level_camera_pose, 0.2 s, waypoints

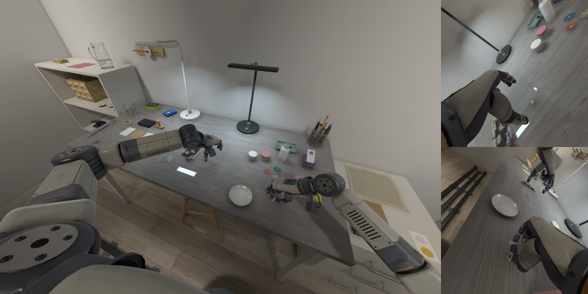R 223 570 322, -13 99 0, -79 -10 61, 0, tips 18 35 106, 19 56 108, 7 44 68, -10 41 60, -22 40 55. L -38 510 537, -2 98 18, -68 12 -73, 85, tips 16 4 124, 24 -97 126, 6 -97 125, -10 -40 66, -22 -39 60. Base. Camera 585, 0 66 75, 100 0 0
R556643330487599500421490561000t500500500i500500500m500500500r500500500l500500500 L490628384498598518432512427085t500500500i500500500m500500500r500500500l500500500 B500500500

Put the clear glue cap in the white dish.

R556641331518592534420494559000t500502499i500498499m500500501r500499500 L491628384498598518432512427085i500499499
